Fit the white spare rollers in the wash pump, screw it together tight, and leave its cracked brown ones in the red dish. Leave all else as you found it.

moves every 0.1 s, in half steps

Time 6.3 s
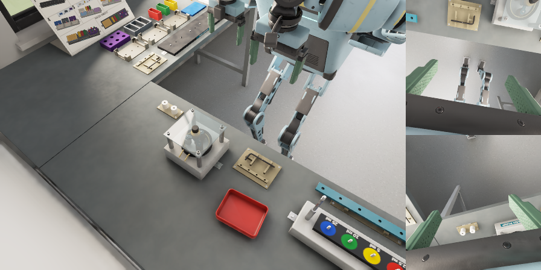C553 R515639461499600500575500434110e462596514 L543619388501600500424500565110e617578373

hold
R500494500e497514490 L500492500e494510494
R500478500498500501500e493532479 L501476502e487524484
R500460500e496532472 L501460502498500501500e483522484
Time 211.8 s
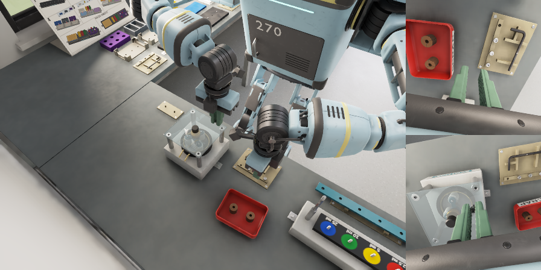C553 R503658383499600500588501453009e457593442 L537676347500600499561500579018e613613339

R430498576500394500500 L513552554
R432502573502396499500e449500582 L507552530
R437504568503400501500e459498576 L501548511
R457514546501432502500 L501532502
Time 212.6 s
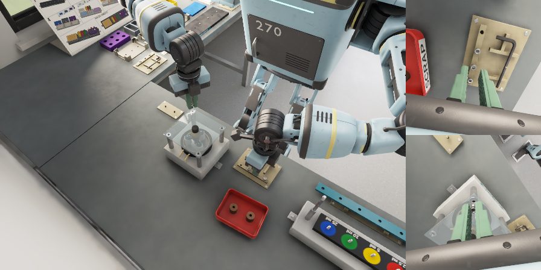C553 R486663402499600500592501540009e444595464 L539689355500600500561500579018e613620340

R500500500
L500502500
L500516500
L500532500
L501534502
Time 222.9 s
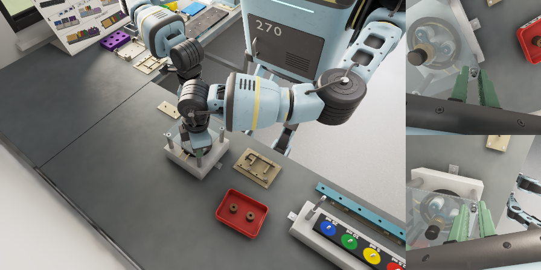C553 R486668402499600500514500599016e443602464 L493668359500600500532500405016e570609356

R501498502500400500500 L500500500500400500500
R501498502500388500500e502492499 L499500498499390498500e498500501
R500500500500388500500 L500500500500388500500
R499500498500388500500 L500498500500388500500
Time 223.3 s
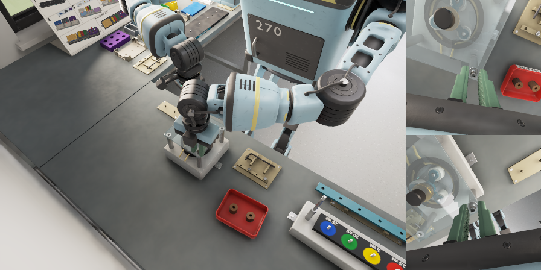C553 R486667402499600500436499576016e443601464 L493668359500600500592500460016e570610356

R500500500500386500500 L500500500500386500500
R500500500500388500500e502492499 L500500500500388500500e496500502
R500500500500388500500 L500502500500388500500
R499498498498388501500 L500500500500388500500
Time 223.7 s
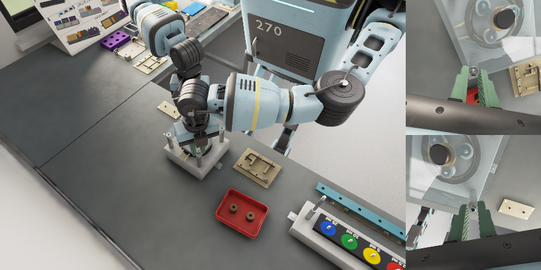C553 R486667402499600500400499501016e444600464 L493668359500600500590500543016e570611356

R500502500500388500500 L501502502502388499500
R500500500500388500500e500494500 L500498500500386500500e498502501
R500500500500388500500 L499500498499388498500
R500498500500386500500 L500500500500388500500
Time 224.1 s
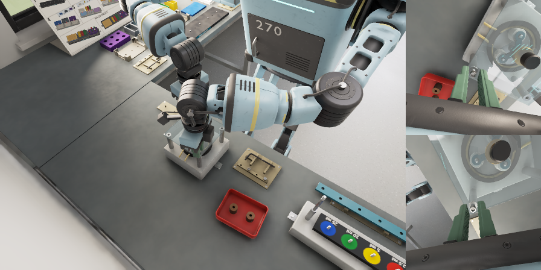C553 R486667402499600500433499425016e444599464 L493668359501600500526500596016e569612356

R500500500500388500500 L501500502500388500500e502506499
R500500500500388500500e500494500 L502500499500386500500
R500500500500388500500 L499500498500388500500
R500500500500388500500 L500500500500388500500
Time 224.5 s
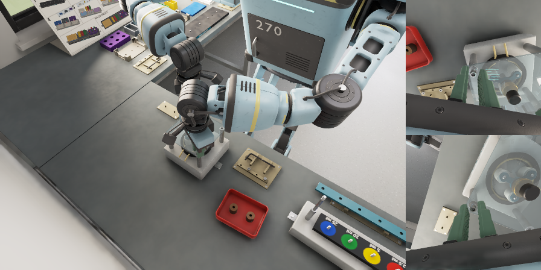C553 R486667402499600500513500401016e444599464 L493668359501600500444500583016e570614357

R500502500500388500500 L500500500500388500500
R500500500500386500500e501494497 L500500500500388500500e500504500
R500500500501388502500 L500500500500388500500
R500500500501388502500 L500500500500386500500
